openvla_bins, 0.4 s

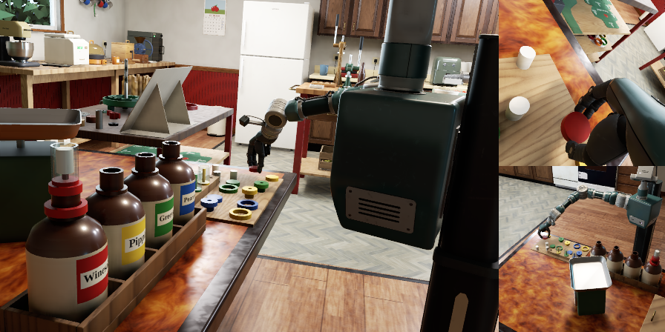R 23 2 1530, -7 97 25, -35 -26 90, 38, tips 15 20 124, 24 73 125, 7 73 125, -10 41 59, -21 40 53. Base. Camera 1202, 7 -96 -25

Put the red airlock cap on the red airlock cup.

111 96 59 131 93 118 62 128 128 128 128 128 128 128 128 128 127 129 127 128 128 128 128 128 128
